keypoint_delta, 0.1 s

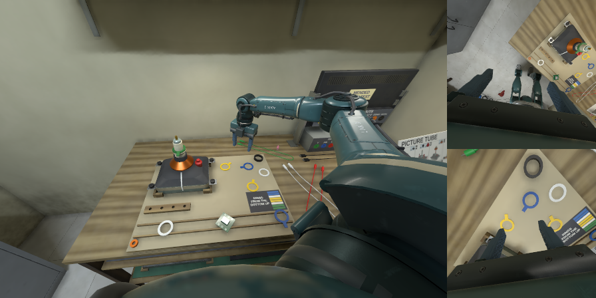R 87 428 560, 0 100 1, 84 1 -54, 66. L -416 18 199, 0 100 0, 82 0 57, 110. Base. Head -34 39. Camera 582, 0 62 78, 100 0 0

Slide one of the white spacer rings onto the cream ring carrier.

R543534491503500503499500497 L500500500 B500500500 E500500
